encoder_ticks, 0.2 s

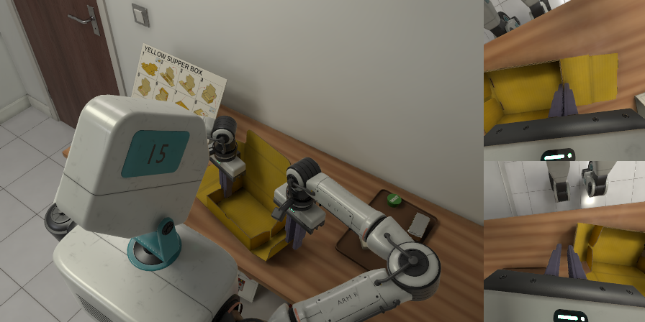R joints 115 39 -104 114 -71 85 -92, 394 -146 99, 0 -1 -100, 28 96 -1, 16. L joints 100 31 -101 95 -82 84 -134, 477 131 29, 0 0 -100, 28 96 0, 2. Torso joints 223. Base. Camera -214 -386 1064, 58 38 -72, 56 -83 0
3361,2494,866,3340,1241,3017,998,16,3185,2404,900,3129,1114,3002,526,2,223,0,0,2048

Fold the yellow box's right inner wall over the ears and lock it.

3357,2418,875,3285,1254,3006,1016,45,3183,2404,900,3127,1115,3000,522,0,222,0,0,2048
